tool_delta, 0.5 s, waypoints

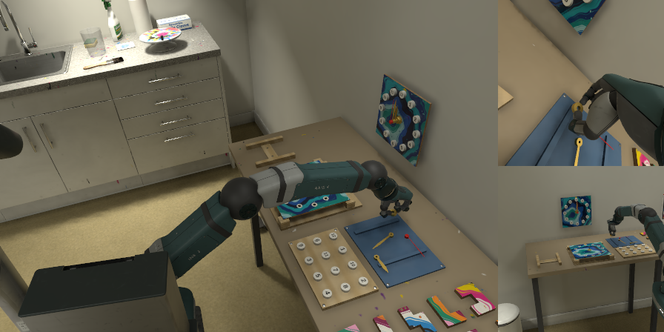R 367 843 804, 0 100 0, 94 0 33, 8, tips 18 30 106, 18 61 108, 6 44 66. Base. Camera 872, -5 61 79, 100 9 0

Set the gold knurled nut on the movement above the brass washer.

R565446468501500488497t500502499i501497499m500501498 B500500500
